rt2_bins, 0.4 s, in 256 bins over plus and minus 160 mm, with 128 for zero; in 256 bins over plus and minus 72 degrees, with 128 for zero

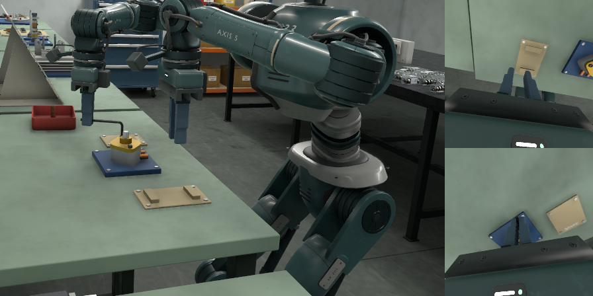R 523 -77 88, 2 0 -100, -39 -92 -1, 4. L 419 241 138, 0 0 -100, -1 -100 0, 22. Base. Camera 735 1183 417, -38 -88 -29, -92 38 7

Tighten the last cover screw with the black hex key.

0 118 113 128 128 128 99 255 128 128 128 128 128 128 204 128 128 128
